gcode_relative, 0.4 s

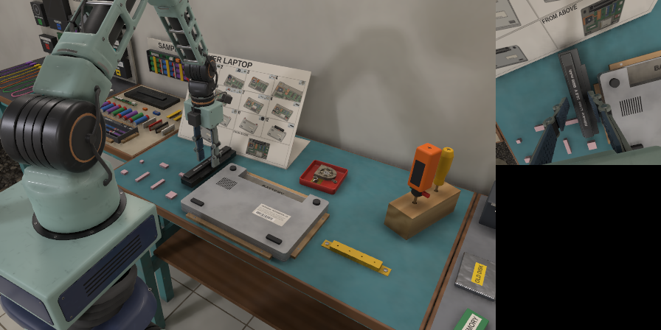R 539 107 51, 0 0 -100, -12 -99 -1, 46. Base. Camera -277 -503 709, 72 41 -56, 49 -87 -2

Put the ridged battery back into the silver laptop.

G91 G1 X-0.1 Y0.1 Z-0.3 A0.0 B0.0 C-0.5 S5.5
